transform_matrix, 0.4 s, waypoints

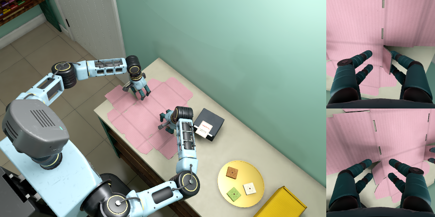R 531 -50 56, -1 37 -93, 24 90 36, 36, tips 18 -26 131, 19 26 131, -19 26 131, -19 -26 131. L 567 172 45, -1 -17 -99, 5 98 -17, 35, tips 18 26 131, 19 -26 131, -19 -26 131, -19 26 131. Base. Camera 104 -404 1270, 34 31 -89, 68 -74 1
right matrix: -0.970 0.244 -0.008 0.531 0.224 0.902 0.369 -0.050 0.097 0.356 -0.929 0.056; gripper: 0.036; thumb: 0.018 -0.026 0.131; index: 0.019 0.026 0.131; middle: -0.019 0.026 0.131; ring: -0.019 -0.026 0.131
left matrix: -0.999 0.051 -0.009 0.567 0.051 0.985 -0.166 0.172 0.001 -0.166 -0.986 0.045; gripper: 0.035; thumb: 0.018 0.026 0.131; index: 0.019 -0.026 0.131; middle: -0.019 -0.026 0.131; ring: -0.019 0.026 0.131
base: 0.000 0.000 0.000

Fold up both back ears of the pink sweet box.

right matrix: -0.968 0.250 -0.002 0.531 0.228 0.887 0.402 -0.047 0.103 0.389 -0.915 0.058; gripper: 0.037; thumb: 0.019 -0.026 0.131; ring: -0.019 -0.023 0.131
left matrix: -0.998 0.060 -0.009 0.567 0.060 0.986 -0.159 0.169 -0.001 -0.159 -0.987 0.043; thumb: 0.018 0.025 0.130; index: 0.019 -0.026 0.132; middle: -0.019 -0.026 0.132
